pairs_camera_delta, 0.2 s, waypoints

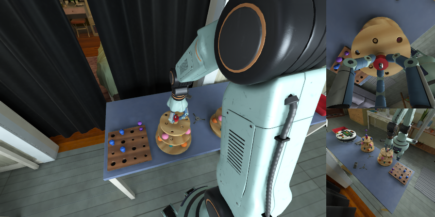R 65 47 682, -1 67 75, 45 67 -59, 28, tips 0 -21 147, 19 11 146, -20 11 146. Base. Camera 745, 0 -67 -74

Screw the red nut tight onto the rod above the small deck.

position x=+0 y=+0 z=+0 rotation rx=+0.0 ry=-0.1 rz=-0.2 grip=+15 thumb thumb_x=+0 thumb_y=-11 thumb_z=+0 index index_x=+8 index_y=+4 index_z=+0 middle middle_x=-7 middle_y=+5 middle_z=+0 | base forward=+0 left=+0 turn_left=+0.0
